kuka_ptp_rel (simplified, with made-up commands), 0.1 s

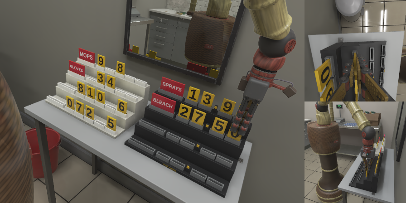R joints 19 57 23 52 1 48 -125, 748 -239 911, 1 1 -100, -96 -27 -1, 5. Torso joints 389. Base. Camera 131 -399 1272, 65 58 -49, 71 -69 13

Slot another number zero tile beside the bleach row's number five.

GRIP(19.9)
